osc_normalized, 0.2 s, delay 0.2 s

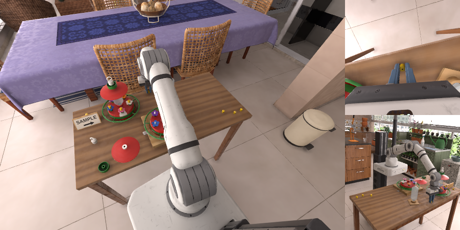R 742 -145 21, 0 0 -100, -27 -96 -1, 14. Base. Head -31 52. Camera -11 111 740, 53 -32 -79, -51 -86 0

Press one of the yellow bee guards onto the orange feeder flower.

[-0.258, -0.002, 0.118, 0.000, 0.000, 0.000, 1.00, 0.000, 0.000, 0.000, 0.000, 0.000]
